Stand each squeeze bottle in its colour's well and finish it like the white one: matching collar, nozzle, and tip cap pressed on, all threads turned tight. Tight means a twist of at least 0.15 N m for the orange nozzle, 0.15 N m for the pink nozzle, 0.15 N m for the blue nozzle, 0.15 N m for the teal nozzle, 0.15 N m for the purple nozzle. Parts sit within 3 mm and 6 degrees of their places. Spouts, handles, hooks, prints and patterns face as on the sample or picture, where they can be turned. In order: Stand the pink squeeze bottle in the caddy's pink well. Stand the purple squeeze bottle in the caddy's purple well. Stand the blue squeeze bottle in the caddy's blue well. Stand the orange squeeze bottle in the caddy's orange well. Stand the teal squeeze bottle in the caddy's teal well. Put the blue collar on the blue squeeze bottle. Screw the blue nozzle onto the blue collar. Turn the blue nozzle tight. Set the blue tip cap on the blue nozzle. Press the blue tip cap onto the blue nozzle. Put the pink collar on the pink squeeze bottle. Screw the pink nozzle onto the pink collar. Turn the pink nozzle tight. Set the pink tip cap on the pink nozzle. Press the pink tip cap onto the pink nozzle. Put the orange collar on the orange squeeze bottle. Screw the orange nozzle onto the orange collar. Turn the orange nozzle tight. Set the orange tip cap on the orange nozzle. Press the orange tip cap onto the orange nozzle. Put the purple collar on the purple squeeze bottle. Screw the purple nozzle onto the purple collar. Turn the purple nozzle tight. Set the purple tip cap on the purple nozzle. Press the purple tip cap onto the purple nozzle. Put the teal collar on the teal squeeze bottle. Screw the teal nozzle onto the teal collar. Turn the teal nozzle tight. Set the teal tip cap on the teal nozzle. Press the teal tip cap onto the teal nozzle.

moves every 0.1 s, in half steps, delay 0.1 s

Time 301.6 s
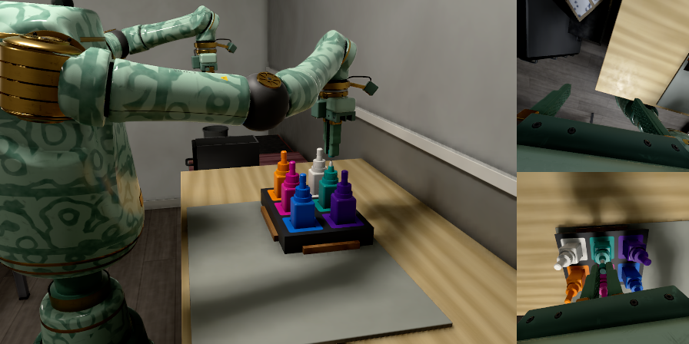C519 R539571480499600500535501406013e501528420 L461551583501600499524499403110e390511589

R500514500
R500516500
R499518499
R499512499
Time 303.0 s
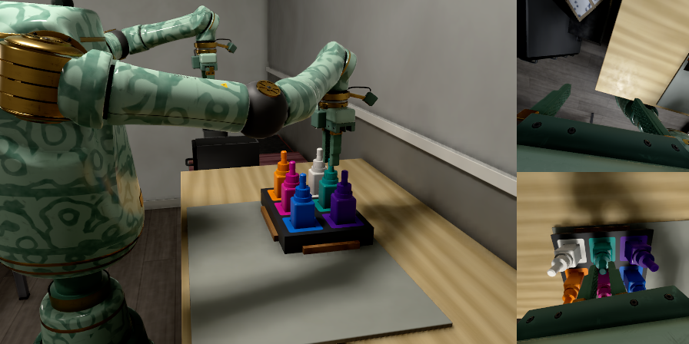C519 R539576480498600501534501406020e500531420 L461551583501600500524499403110e390511589

R499478499
R499490499
hold
hold
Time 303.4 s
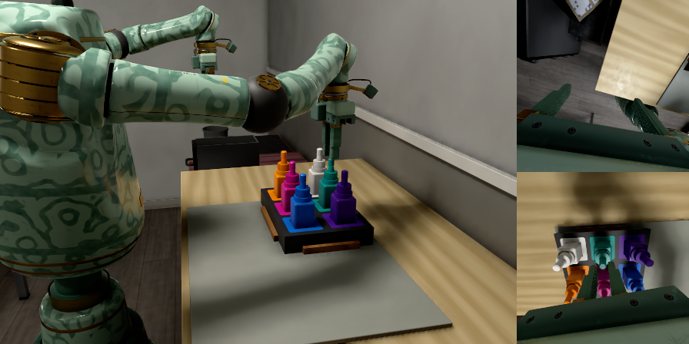C519 R539572480498600501535501406020e501529420 L461551583501600500524499403110e390511589

R500498500500500500487
hold
hold
R499500499
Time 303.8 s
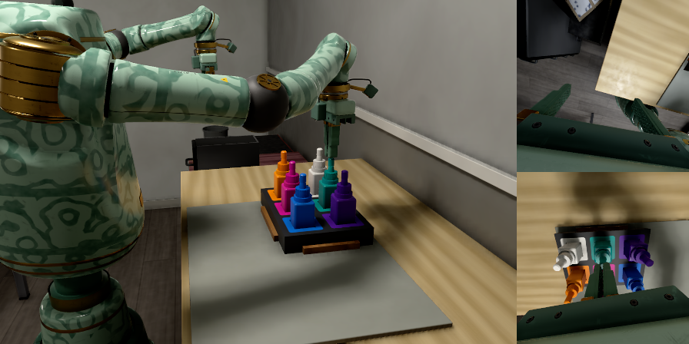C519 R539572480498600501535501406004e501528420 L461551583501600500524499403110e390511589

R499502499
R499510499
R499520499
R500522500
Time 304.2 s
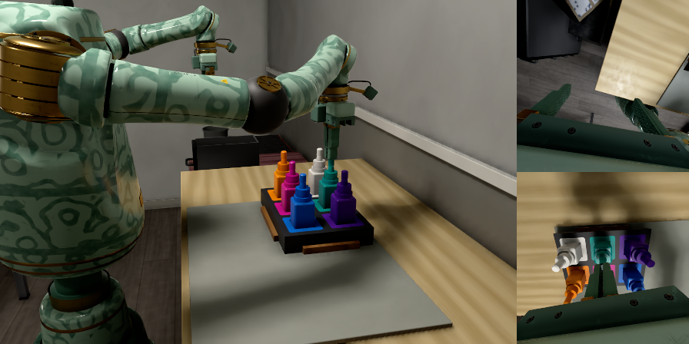C519 R538573480498600501535501406004e501529420 L461551583501600500524499403110e390511589

R500526500
hold
hold
R500510500
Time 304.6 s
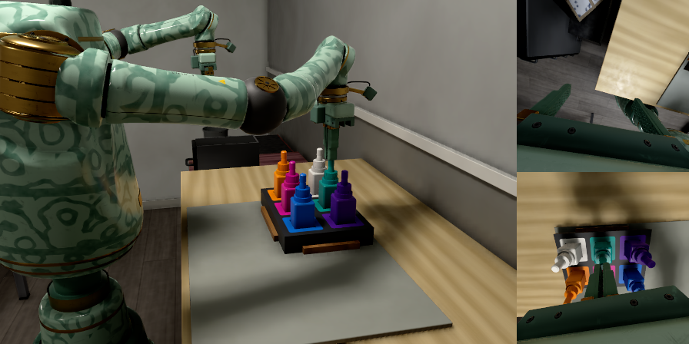C519 R538573480499600501535501406004e501530420 L461551582501600500524499403110e390511589

R499494499499500501517
R500492500
R499494499
hold
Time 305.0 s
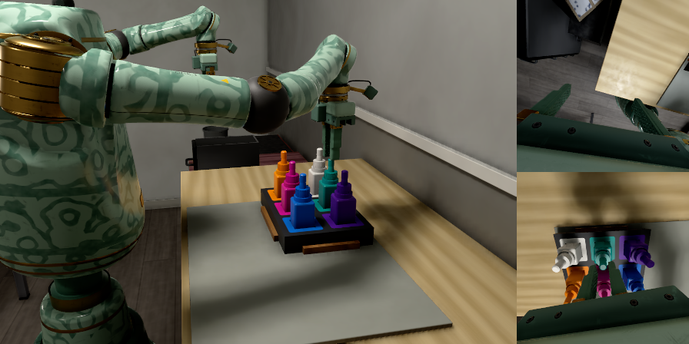C519 R539572480498600500535501406021e501529420 L461551583501600499524499403110e390511589

R499500499
R500512500
R500520500
R500516500
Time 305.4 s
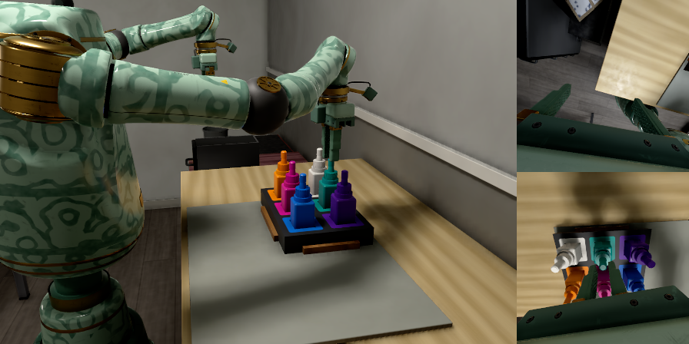C519 R539574480498600500535501406021e501529420 L461551583501600500524499403110e390511589

R499508499
hold
hold
R500500500
R500500500500500500479
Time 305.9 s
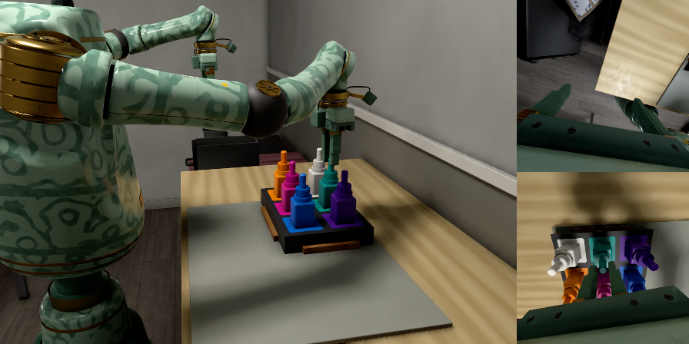C519 R538576480498600501535501406021e500531419 L461551583501600500524499403110e390511589

hold
hold
hold
R499494499
R499486499
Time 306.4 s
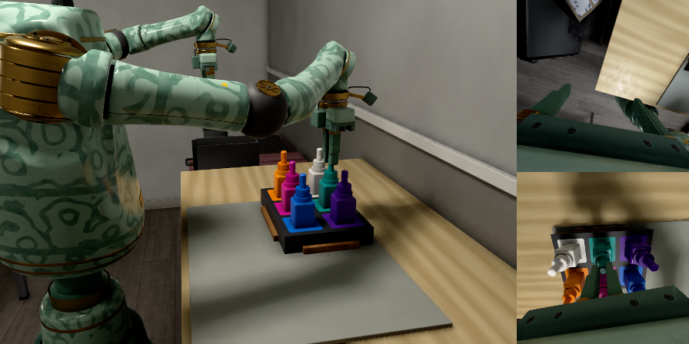C519 R539576480498600501535501406013e500531420 L461551583501600500524499403110e390511589

R500482500
hold
hold
hold
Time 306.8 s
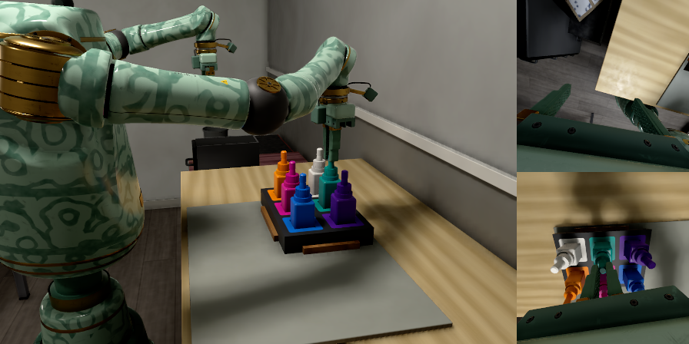C519 R539573480498600500535501406013e501529420 L461551583501600499524499403110e390511589

R499506499
R499512499
R499512499
R500506500500500500512
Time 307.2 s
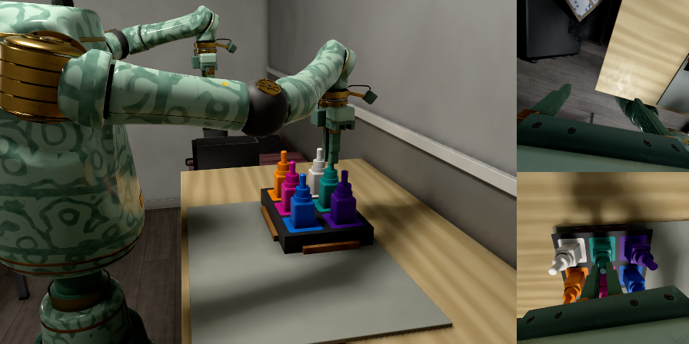C519 R539575480498600501535501406013e501530420 L461551583501600499524499403110e390511589

hold
hold
hold
hold
hold
